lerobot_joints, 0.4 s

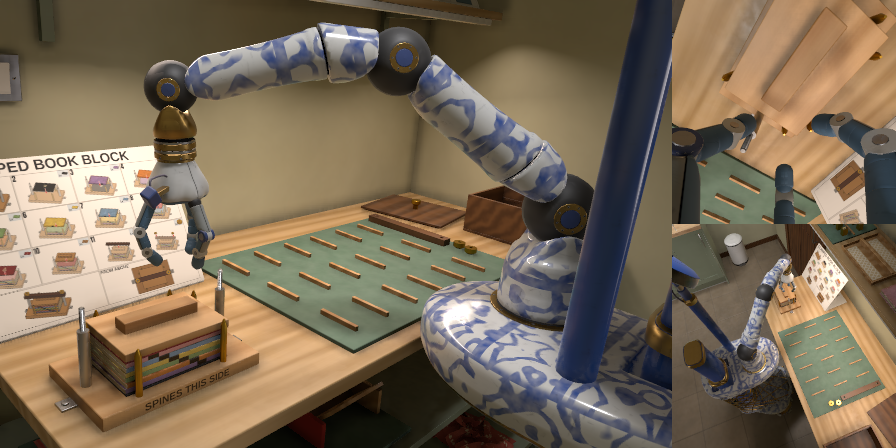R joints -39 48 13 60 -10 76 46, 463 416 173, -3 -4 -100, 99 10 -4, 56, tips 0 -36 147, 31 18 147, -31 18 146. Torso joints 523. Base. Camera -265 873 508, 64 -71 -31, -72 -69 8
{"j1.pos": -39.3, "j2.pos": 47.9, "j3.pos": 13.3, "j4.pos": 59.7, "j5.pos": -10.1, "j6.pos": 76.3, "j7.pos": 45.6, "grip.pos": 39, "thumb_x.pos": 0.0, "thumb_y.pos": -36.2, "thumb_z.pos": 146.8, "index_x.pos": 31.1, "index_y.pos": 18.3, "index_z.pos": 146.7, "middle_x.pos": -30.8, "middle_y.pos": 18.1, "middle_z.pos": 146.5, "t1.pos": 523.4, "forward.pos": 0.0, "left.pos": 0.0, "turn_left.pos": 0.0}

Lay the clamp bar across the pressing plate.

{"j1.pos": -27.9, "j2.pos": 37.2, "j3.pos": 15.0, "j4.pos": 79.3, "j5.pos": -11.7, "j6.pos": 67.6, "j7.pos": 28.0, "grip.pos": 40, "thumb_x.pos": 0.0, "thumb_y.pos": -36.3, "thumb_z.pos": 146.7, "index_x.pos": 31.2, "index_y.pos": 18.3, "index_z.pos": 146.6, "middle_x.pos": -31.0, "middle_y.pos": 18.1, "middle_z.pos": 146.4, "t1.pos": 522.8, "forward.pos": 0.0, "left.pos": 0.0, "turn_left.pos": 0.0}
